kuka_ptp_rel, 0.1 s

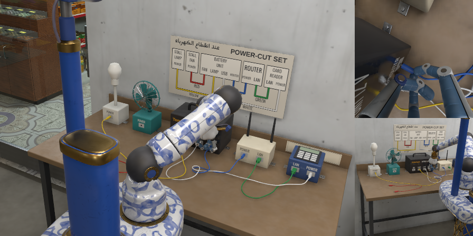R joints 31 59 58 95 107 -50 55, 626 53 39, 28 -1 -96, -96 0 -28, 15, tips 0 28 100, 8 4 136, -9 4 137. Torso joints 533. Base. Camera -719 -562 894, 78 46 -43, 52 -85 4

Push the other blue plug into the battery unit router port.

PTP_REL {A1 -0.08, A2 -0.14, A3 -0.27, A4 0.12, A5 -0.68, A6 0.61, A7 0.55}
GRIP(1.2)
